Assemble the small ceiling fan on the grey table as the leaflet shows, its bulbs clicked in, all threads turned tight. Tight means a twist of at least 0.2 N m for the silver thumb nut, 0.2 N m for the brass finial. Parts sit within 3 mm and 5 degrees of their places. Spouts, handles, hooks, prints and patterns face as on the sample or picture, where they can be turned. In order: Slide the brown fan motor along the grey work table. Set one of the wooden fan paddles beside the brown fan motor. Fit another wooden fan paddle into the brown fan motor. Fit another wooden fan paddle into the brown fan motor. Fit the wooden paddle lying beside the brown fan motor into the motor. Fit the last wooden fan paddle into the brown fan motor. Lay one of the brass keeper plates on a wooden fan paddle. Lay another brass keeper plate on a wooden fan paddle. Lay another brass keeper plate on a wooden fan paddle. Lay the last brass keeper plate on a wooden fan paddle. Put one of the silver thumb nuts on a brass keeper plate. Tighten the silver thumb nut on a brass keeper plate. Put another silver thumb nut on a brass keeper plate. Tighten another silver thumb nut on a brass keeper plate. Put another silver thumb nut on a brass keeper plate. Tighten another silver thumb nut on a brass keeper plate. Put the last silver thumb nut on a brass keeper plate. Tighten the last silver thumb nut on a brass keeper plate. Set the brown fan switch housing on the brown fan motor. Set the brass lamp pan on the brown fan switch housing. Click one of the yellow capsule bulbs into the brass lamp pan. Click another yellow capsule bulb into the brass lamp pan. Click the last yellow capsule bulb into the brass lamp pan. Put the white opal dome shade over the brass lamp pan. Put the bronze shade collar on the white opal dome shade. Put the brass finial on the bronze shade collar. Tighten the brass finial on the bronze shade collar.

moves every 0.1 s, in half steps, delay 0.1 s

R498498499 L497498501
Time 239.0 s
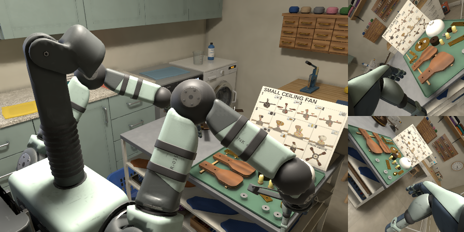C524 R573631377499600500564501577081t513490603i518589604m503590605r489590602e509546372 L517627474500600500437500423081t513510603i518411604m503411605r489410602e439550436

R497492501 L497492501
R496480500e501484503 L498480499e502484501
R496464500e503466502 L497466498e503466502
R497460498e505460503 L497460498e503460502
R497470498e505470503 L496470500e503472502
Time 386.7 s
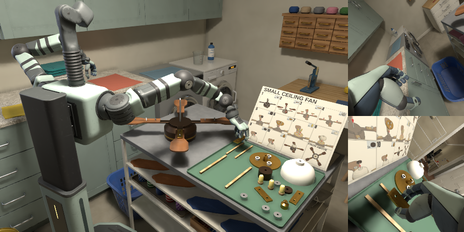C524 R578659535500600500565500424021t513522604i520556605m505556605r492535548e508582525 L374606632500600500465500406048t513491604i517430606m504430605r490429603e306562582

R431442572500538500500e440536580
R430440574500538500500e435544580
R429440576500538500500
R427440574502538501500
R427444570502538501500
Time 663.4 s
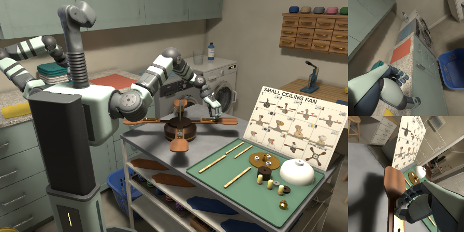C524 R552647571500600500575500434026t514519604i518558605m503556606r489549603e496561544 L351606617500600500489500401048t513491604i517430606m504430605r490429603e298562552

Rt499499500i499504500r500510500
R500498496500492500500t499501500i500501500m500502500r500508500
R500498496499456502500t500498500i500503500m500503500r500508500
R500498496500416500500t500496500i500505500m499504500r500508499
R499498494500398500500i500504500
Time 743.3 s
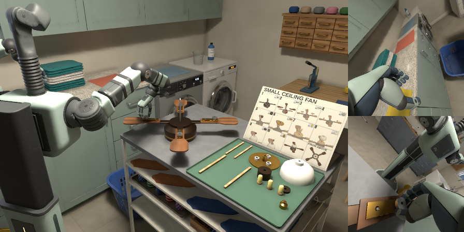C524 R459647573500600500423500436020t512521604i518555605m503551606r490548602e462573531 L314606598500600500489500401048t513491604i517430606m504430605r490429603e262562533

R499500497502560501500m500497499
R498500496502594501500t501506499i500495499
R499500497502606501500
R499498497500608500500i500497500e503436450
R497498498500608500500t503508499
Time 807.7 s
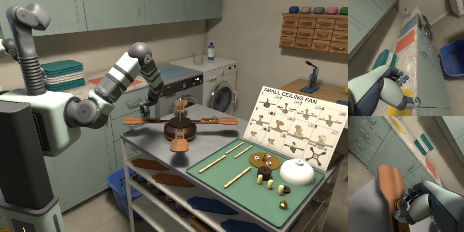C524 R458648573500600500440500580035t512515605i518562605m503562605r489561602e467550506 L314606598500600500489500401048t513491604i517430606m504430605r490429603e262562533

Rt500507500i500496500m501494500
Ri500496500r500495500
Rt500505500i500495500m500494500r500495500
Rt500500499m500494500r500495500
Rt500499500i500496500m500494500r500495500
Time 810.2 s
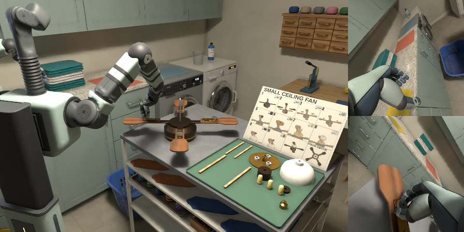C524 R459648573500600500442500581021t513521604i518554605m503553606r489548602e467550506 L314606598500600500489500401048t513491604i517430606m504430605r490429603e262562533

R501498498500566500500t502521493i499489496m501492496
R500498500500566500500t504522493i499489496
R500498500501572498500t507524492i499487495m501490496
R500498500501572498500t510526491i499487495m500489495
R503496499503548499500
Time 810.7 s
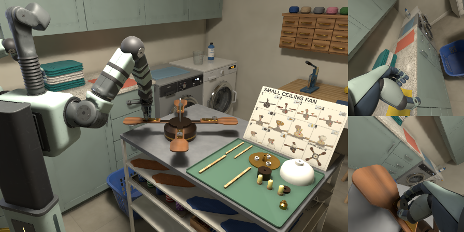C524 R458648573500600500499500600018t507522604i518551604m504554606r489548602e460544506 L314606598500600500490500401048t513491604i517430606m504430605r490429603e262562533

hold
Ri499491497m500487495
R508498498500502500500
hold
Rt509525491m500487494
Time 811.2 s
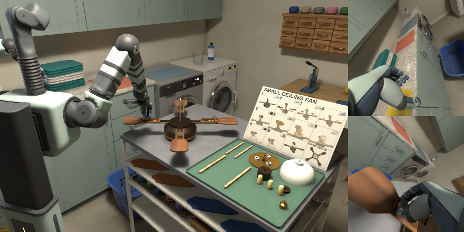C524 R458648573500600500514500599017t510523604i518550604m504555606r489548602e455542508 L314606598500600500490500401048t513491604i517430606m504430605r490429603e262562533

Rt507519494i499493497m500490496
Rt503507499i500498499m500496499
Rt500499500i500501500m501500500
Rm500501500r500501500
Ri500501500m500501500r500502500
R504498498t500500499i500501500m500501500
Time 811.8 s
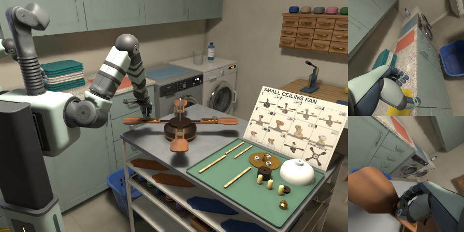C524 R458648573500600500515500599021t509520604i518552605m504556606r489548602e455542508 L314606598500600500489500401048t513491604i517430606m504430605r490429603e262562533

Rt500498500i500503500m500503500r500504500
Rt501495500i499508500m500506499r500509500
Rt502494500i499510500m500506499r500511500
Rt502497500r500510500
Rt502500500i500503500
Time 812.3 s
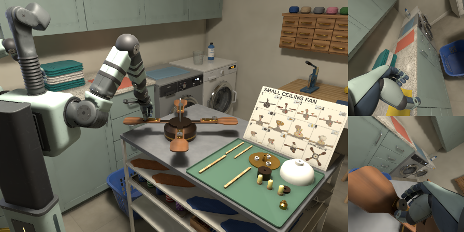C524 R459648573500600500515500599034t511515604i518561605m504562606r489559602e455542508 L314606598500600500489500401048t513491604i517430606m504430605r490429603e262562533

hold
R499500497500494500500
R502500497500468500500m500499500
R503500495500440500500
R503498495500424500500
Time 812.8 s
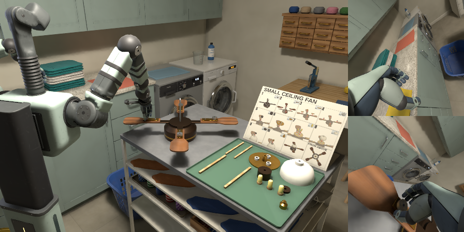C524 R459648573501600500500500600034t512516604i518562605m504562605r489563602e457543507 L314606598500600500489500401048t513491604i517430606m504430605r490429603e262562533

R502498497500426500500
R501498498500454500500
R499500497500482500500
hold
Rt500501501m500498500r500498500
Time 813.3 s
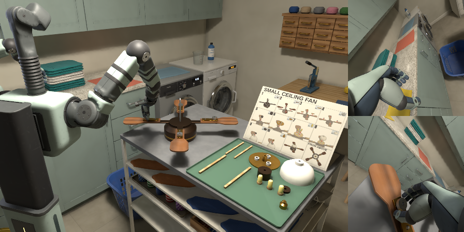C524 R459648573500600500459500591034t512516604i518562605m504562605r489563602e465547505 L314606598500600500490500401048t513491604i517430606m504430605r490429603e262562533

Rt500504501i500496501m500495500r500495500
Rt500505500m500495500
Rt500506500i500496500m500495500r500495500
R500498500t500506500i500494500m500495500r500495500
Rt500501500i500493500m500495500r500495500
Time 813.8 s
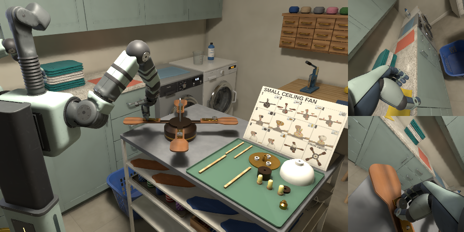C524 R459648573500600500459500591024t512520605i518558606m504556605r489557602e465547505 L314606598500600500489500401048t513491604i517430606m504430605r490429603e262562533

Rm500495500r500495500
Rt500504499i500498499m500499499r500494500
Rt501510498i500497499m500499499
Rt501514497i499496498m500499499
R499498497500506500500m500498499
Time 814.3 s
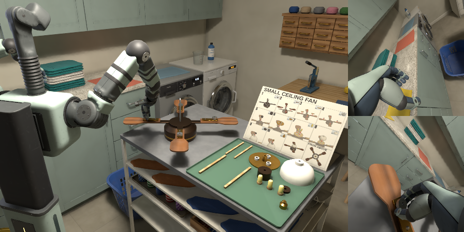C524 R459648573500600500459500591021t512521605i518554606m504554605r489549602e465547505 L314606598500600500489500401048t513491604i517430606m504430605r490429603e262562533

R499498497500538500500
R500498500500574500500t502511498i500494499m500497499
R500498500502594501500
R501498498502598501500t505511498
R504498498500596500500t505509498i499496499
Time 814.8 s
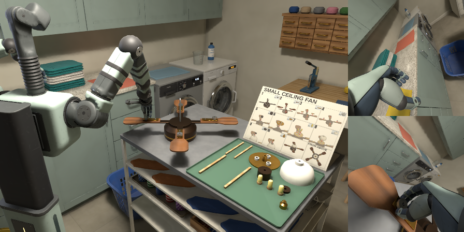C524 R459648573500600500510500599020t510522605i518554606m504555606r489549602e458543506 L314606598500600500490500401048t513491604i517430606m504430605r490429603e262562533

R504498498500598500500t505510498m500494498
R501498498502598501500i499495498
R498498499502598501500t506510498i499494498m500497499
R498498499500598500500t509510498
R497498501502598501500
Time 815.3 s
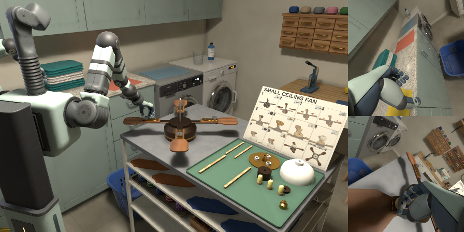C524 R460648572500600500582500557018t507523604i518555606m503552605r489549602e433541519 L314606598500600500489500401048t513491604i517430606m504430605r490429603e262562533

R498500503502598501500
R500500500501592503500
R500500500499560502500
R500500500499526502500
R500500500
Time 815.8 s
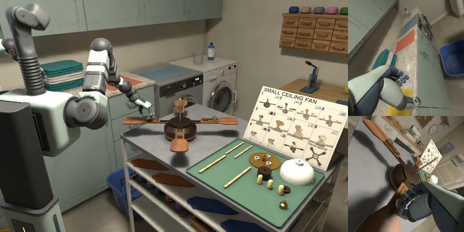C524 R460648572501600500600499491019t507523604i518555606m503553605r489549602e424548529 L314606598500600500489500401048t513491604i517430606m504430605r490429603e262562533

hold
Rt508507499i500495499
Rt502502500i500498500m500500499
Rt500499500i500501500m500501500
Rt500499500r500501500
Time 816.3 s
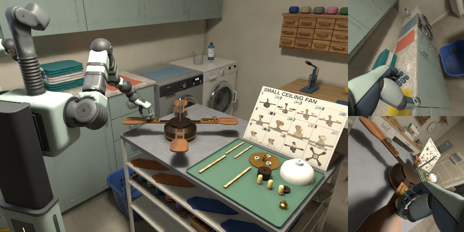C524 R460648572501600500599499490019t506523604i518556606m503552605r489549602e424549530 L314606598500600500489500401048t513491604i517430606m504430605r490429603e262562533

R499500502t501499500i500501500m500502501r500502500
Rt502499500i500501500m500502500
Rt502497500i500503500m500504500r500504500
Rt504494500i500507500m500508500r500509500
Rt504495500i500507499m500509500r500511500
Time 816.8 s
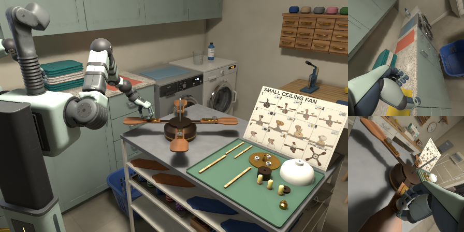C524 R460648573501600500599499490025t507520604i518558606m503556605r489552602e423549530 L314606598500600500490500401048t513491604i517430606m504430605r490429603e262562533

Rt504497500i500503499r500509500
Rt503500500m500502500
Ri500499500m500499500
R502500497500492500500t501498500i500501500m500501500r500503500
R501500498500456500500t501495500i500505500m500504500r500506500
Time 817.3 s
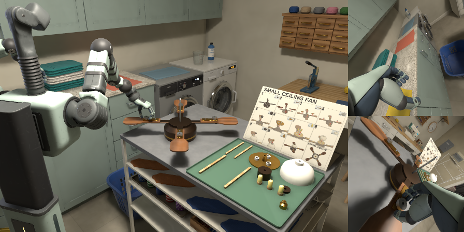C524 R459648573500600500600500490034t512516604i518563605m503563605r489562602e424549530 L314606598500600500490500401048t513491604i517430606m504430605r490429603e262562533

R501500498500418500500
R499500497500398500500m500503500
R500500496500396500500
R499500497500396500500
R501500498500398500500t500502500i500499500m500499500r500498500
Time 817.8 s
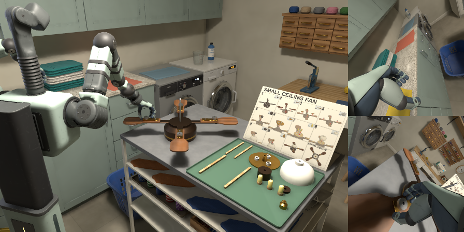C524 R459648573500600499578500562043t512512604i518568605m503567605r489568602e430542521 L314606598500600500489500401048t513491604i517430606m504430605r490429603e262562533

R501500498500400500500t500505500i500495500m500495500r500495500e593498450
R502500497500400500500
R501500498500396500500t500501500i500499500m500499500
R500498500501392498500t500505500i500499500m500499500
R499500497501392498500t500499500
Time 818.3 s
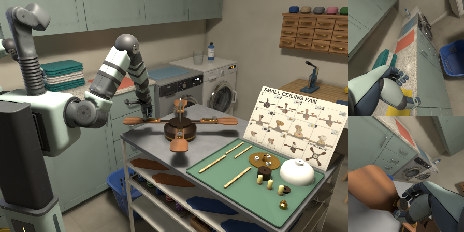C524 R459648573500600499498501600036t512515604i518564605m503564605r489563602e455542508 L314606598500600500489500401048t513491604i517430606m504430605r490429603e262562533

R499500497500396500500t500501500i500500501
R499500497500428500500t500505499i500497500m500498500
R498498499500468500500t500501500i500499500m500499500
Rt500499500
Rt500499500i500499500m500499500r500499500
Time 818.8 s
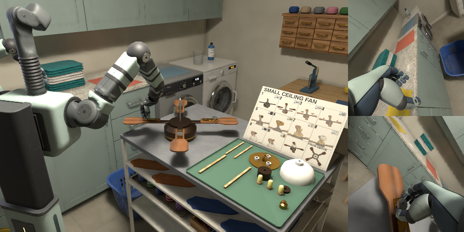C524 R459648573500600500440500580031t513519604i518562605m503562605r489563602e465549508 L314606598500600500489500401048t513491604i517430606m504430605r490429603e262562533

Rt500503500i500496500m500496500r500495500
R501500498m500495500
Rt500504500i500496500m500495500r500495500
Rt500499500i500496500m500495500r500495500
Ri500496500m500495500r500495500
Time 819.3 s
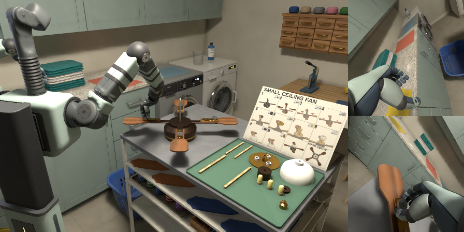C524 R459648573500600500440500580025t513520604i518558605m503557605r489558602e465549508 L314606598500600500489500401048t513491604i517430606m504430605r490429603e262562533

Ri500501500m500495500r500495500
Ri500502500m500495500r500495500
Rt500503500i500498500m500499500
Rt500506499i500496499m500500499
hold
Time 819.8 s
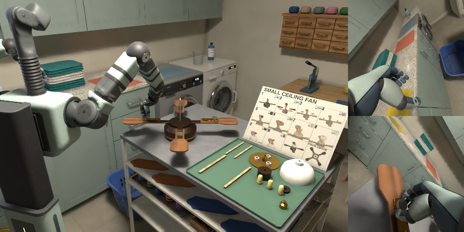C524 R459648573500600500440500580023t513519604i518556605m503553606r489551602e465549508 L314606598500600500490500401048t513491604i517430606m504430605r490429603e262562533

Rm500498499r500498500
Rt501505499i500497500m500496499
Rt501506499i500496500
Rt501507499
R499500497500502500500t500508499i500496499m501497499
R499500497500524500500t501514497i500493498m501495498
R499500497500552500500t501518495i499491497m501494498
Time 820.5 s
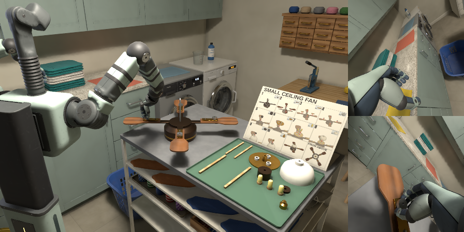C524 R459648573500600500442500582020t512521604i518554605m503553605r489549602e465549508 L314606598500600500489500401048t513491604i517430606m504430605r490429603e262562533

R499500497500564500500
R499498497501564498500t504519494i499491497m500493497
R498498499501570498500t507521493i499490496m500492496
R498498499502576501500t510523492i499489496m500490496
R498496499502554501500t513524491i499489496m500489495
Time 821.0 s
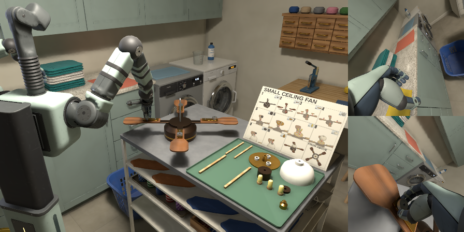C524 R459648573500600500497500600018t505523603i518552604m503554606r489549602e458544507 L314606598500600500490500401048t513491604i517430606m504430605r490429603e262562533

Rt515524491
R499498497500506500500t518524492
hold
Rt520524491
hold
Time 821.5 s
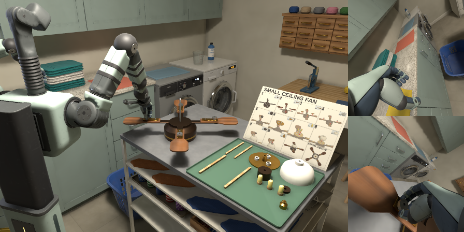C524 R458648573500600500513500599018t503523603i518552604m503555606r489549602e453542509 L314606598500600500489500401048t513491604i517430606m504430605r490429603e262562533

Rt520525491
Rt504515495i499494498m501492497
R505498496t489495501i501500500m500499500
Rt486484505i501503501m500502501r500501500
Rt487483505i501504501m500504501
